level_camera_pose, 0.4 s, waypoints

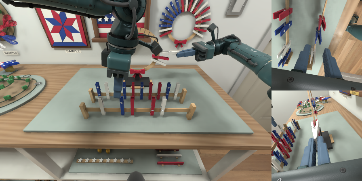R 198 169 504, -98 18 1, 1 0 100, 6. L -53 198 269, -17 99 1, -1 0 -100, 28. Base. Camera 1185, 0 60 80, 100 0 0
R549542376402518501501500600006 L487550317483599501499500400028 B500500500

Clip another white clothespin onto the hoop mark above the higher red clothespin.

R548542376402519501501500600000 L487551317483599501498500400028
